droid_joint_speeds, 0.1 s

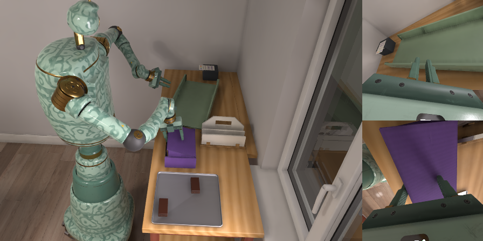R joints 61 16 -78 92 82 -107 15, 462 -33 95, 22 1 -98, 98 1 22, 71. L joints 2 86 -44 130 2 -69 83, 398 428 150, 82 25 -51, -13 -79 -60, 16. Torso joints 436. Base. Camera 496 -1279 1129, 0 81 -59, 100 3 4

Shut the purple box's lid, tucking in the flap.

[0.01, 0.00, -0.01, 0.05, -0.05, 0.00, 0.04, 0.36, 0.00, 0.01, 0.00, 0.00, -0.01, 0.00, 0.01, 0.85, 0.000, 0.000, 0.000, 0.00]
